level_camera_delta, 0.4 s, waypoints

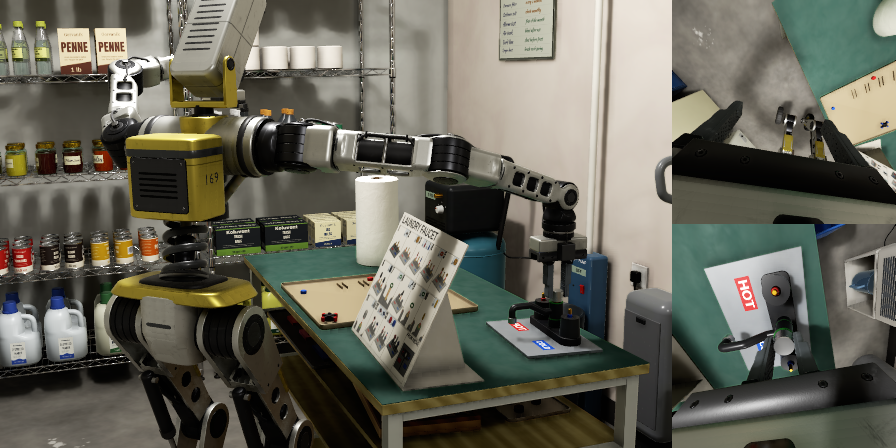R 464 478 1645, 0 100 0, 97 0 23, 27. L -312 172 2227, 0 100 0, 91 0 -41, 110. Base. Camera 581, 0 19 98, 100 2 0

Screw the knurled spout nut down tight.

R500503500500603500473 L500500500 B500500500
